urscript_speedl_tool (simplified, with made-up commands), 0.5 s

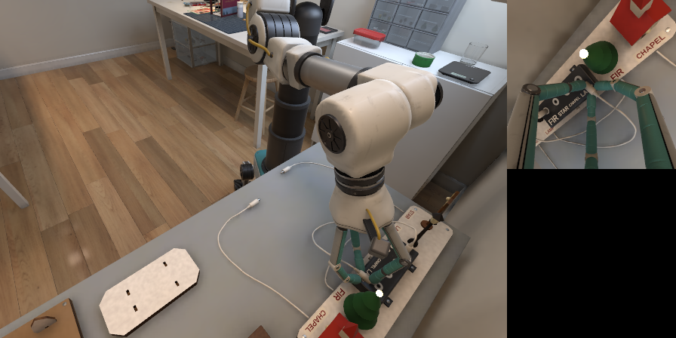R 213 426 184, 30 93 -20, -78 36 52, 14, tips 0 -17 199, 10 6 200, -10 6 200. Base. Camera 473, 3 70 72, 100 -5 0

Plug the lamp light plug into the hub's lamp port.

speedl(in_tool([0.001, -0.017, -0.043, 0.00, 0.00, 0.00]), a=5)
rq_move(255)
set_thumb([0.000, 0.015, -0.005])
set_index([-0.021, -0.011, -0.009])
set_middle([0.021, -0.010, -0.009])
set_base([0.000, 0.000, 0.000])
